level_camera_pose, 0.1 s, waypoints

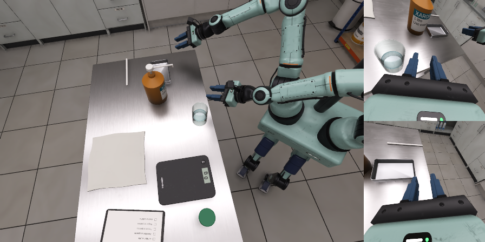R -62 698 842, -85 52 13, -6 -34 94, 32. L 87 693 514, -76 48 44, 40 -19 89, 32. Camera 814, -5 88 48, 100 6 0
R485675460415552513494466594032 L522673379424548544540481589032

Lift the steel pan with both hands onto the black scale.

R467681458415552491487496599032 L501680395423560522525497597032
